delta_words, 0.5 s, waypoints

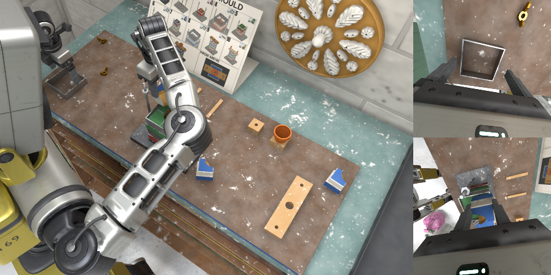R -126 820 697, 0 100 0, 57 0 82, 44. L -482 965 883, 0 100 0, 80 0 -61, 110. Base. Camera 1893, 0 84 54, 100 0 0

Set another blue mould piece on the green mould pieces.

R right 1 down 12 near 2 cw 1 close 12 L right 0 B500500500
